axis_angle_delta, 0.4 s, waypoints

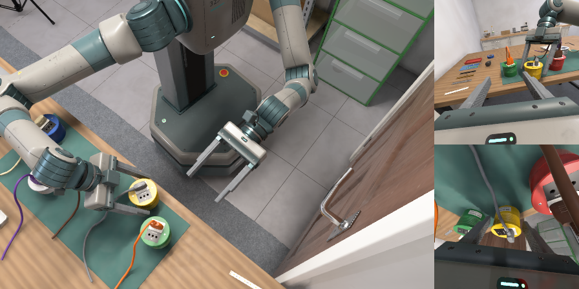R 351 -535 820, 38 43 -82, -75 66 0, 90. L 459 -410 872, 3 -97 -24, -100 -3 0, 90. Camera 689 -588 1719, -31 30 -90, 69 72 0

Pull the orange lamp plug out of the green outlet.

right position: -1.0 -1.2 2.2; rotation: -0.47 -0.58 0.67 0.1
left position: 0.0 0.0 0.0
